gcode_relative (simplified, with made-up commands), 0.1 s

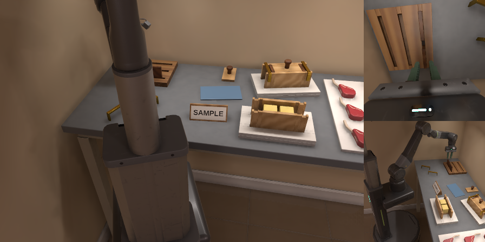R 682 12 122, -1 0 -100, -92 40 1, 24. Base. Camera -524 -8 704, 77 -12 -63, -18 -98 -4

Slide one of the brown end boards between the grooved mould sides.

G4 P0
